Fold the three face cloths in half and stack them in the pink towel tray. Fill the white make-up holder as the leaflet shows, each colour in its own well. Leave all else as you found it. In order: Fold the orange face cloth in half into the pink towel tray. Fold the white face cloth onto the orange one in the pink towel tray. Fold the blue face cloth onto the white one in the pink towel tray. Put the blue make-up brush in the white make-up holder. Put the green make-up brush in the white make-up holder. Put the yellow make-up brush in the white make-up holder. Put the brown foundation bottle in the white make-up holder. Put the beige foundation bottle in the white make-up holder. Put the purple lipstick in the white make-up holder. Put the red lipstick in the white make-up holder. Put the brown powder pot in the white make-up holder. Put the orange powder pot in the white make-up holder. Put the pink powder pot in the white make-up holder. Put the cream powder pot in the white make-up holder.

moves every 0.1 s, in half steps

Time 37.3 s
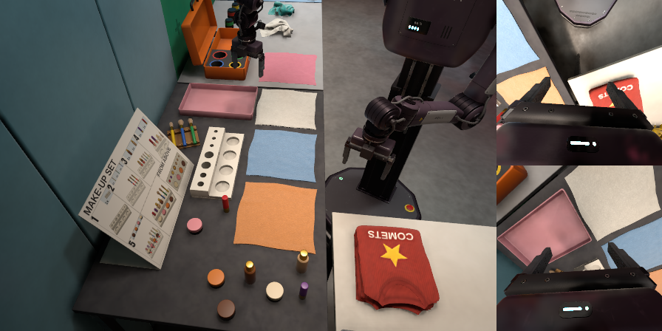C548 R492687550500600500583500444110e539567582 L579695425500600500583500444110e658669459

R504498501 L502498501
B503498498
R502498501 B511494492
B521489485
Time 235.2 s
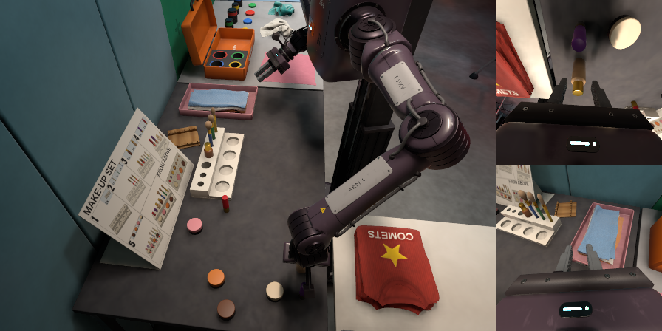C548 R501695550422557475470500595026e539608620 L528717364505593537401500513047e574600361

L504526512
L505522510
L501516509
L502514507
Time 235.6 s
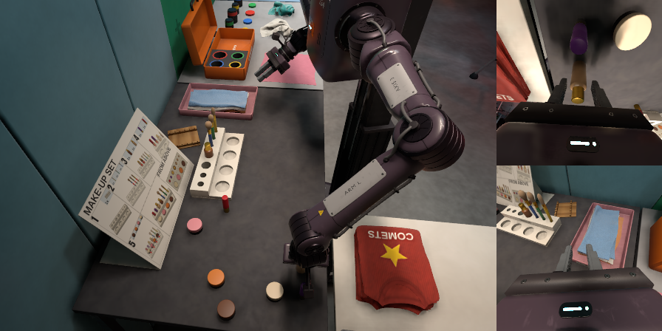C548 R501695550422557475470500595026e539608620 L528722366505593537401500513047e572601360

L502512505
L502506505
L501502504
hold
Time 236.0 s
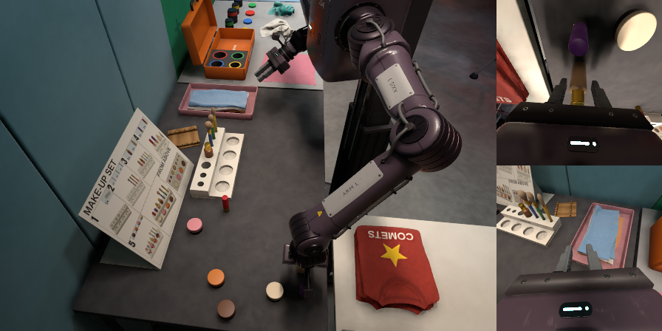C548 R501695550422557475470500595026e539608620 L528724366505593537401500513047e571602360

hold
hold
L502498501500500500496
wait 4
L501500503500500500496
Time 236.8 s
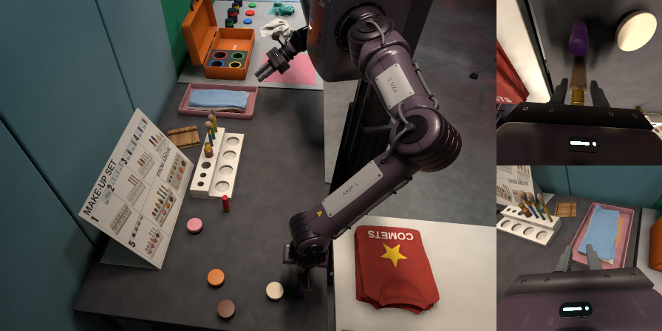C548 R501695550422557475470500595026e539608620 L528724366505593537401500513039e571602360

hold
L504498501500500500496
hold
L502498501500500500496
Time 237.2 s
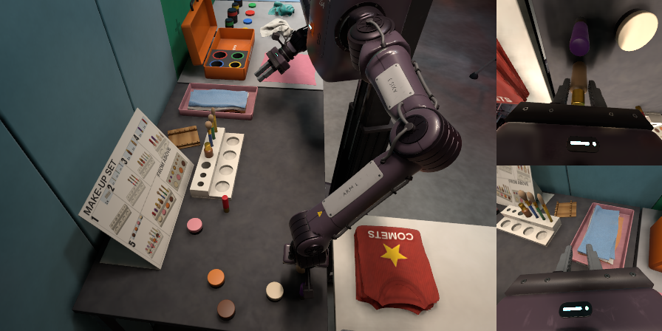C548 R501695550422557475470500595026e539608620 L528724366505593537401500513031e571602360

hold
L499500502499500502496
hold
hold
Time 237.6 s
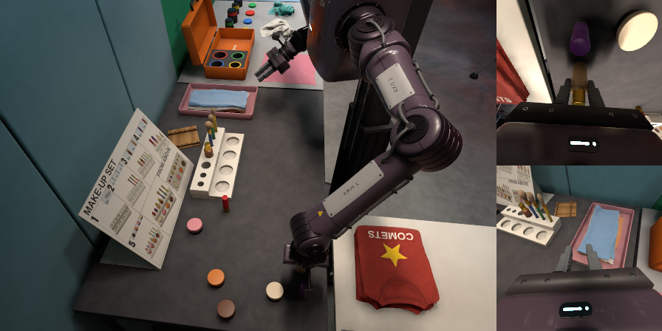C548 R501695550422557475470500595026e539608620 L528724366505593537401500513031e571602360

L499498502500500500500
hold
hold
hold
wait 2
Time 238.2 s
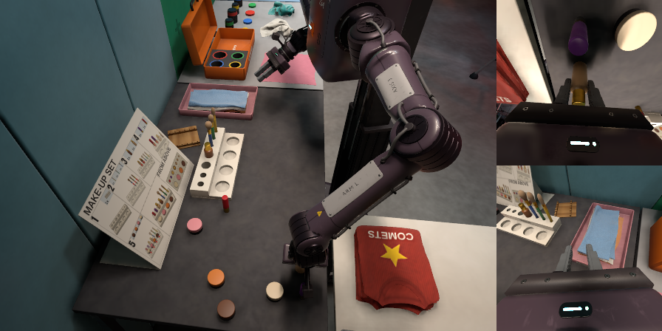C548 R501695550422557475470500595026e539608620 L528724366505593537401500513031e571602360

L504500501
hold
hold
L504494499
L504486499
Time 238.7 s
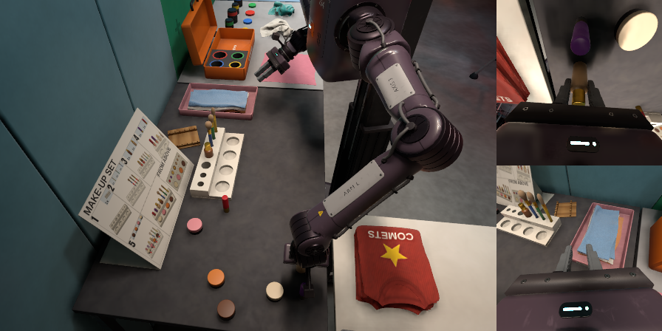C548 R500695550422557475470500595026e539608620 L528723366505593537401500513031e571602360

L500472500
L499460502
L501450503
L501444503e531496507
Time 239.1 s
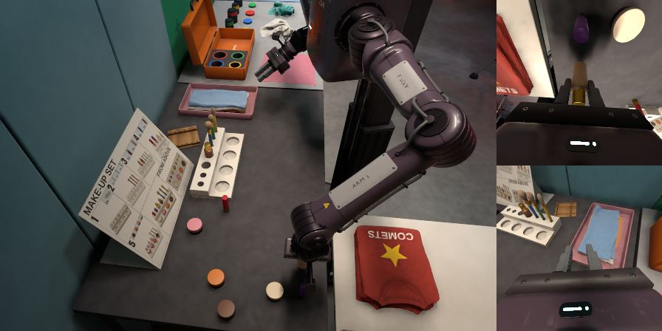C548 R500695550422557475470500595026e539608620 L528714366505593537401500513031e577599361

L499442504e534500506
L494444511
L485448524
L471456538
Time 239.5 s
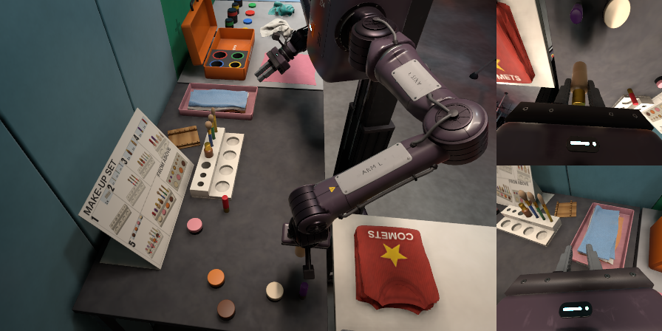C548 R501695550422557475470500595026e540608620 L526702370505593537401500513031e583599362

L457472555
L448488568
L442496571
L444496571
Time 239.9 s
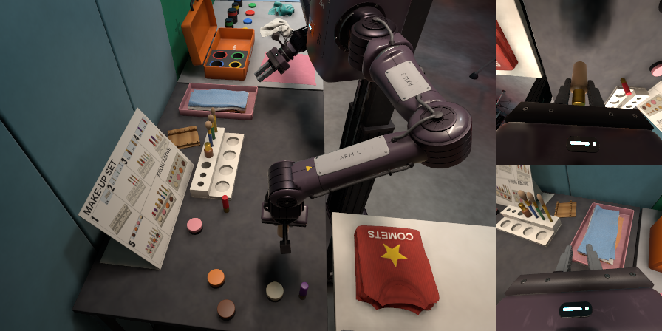C548 R500695550422557475470500595026e540608620 L513700384505593537401500513031e577599361

L444496571
L444496571
L444496571
L444496571
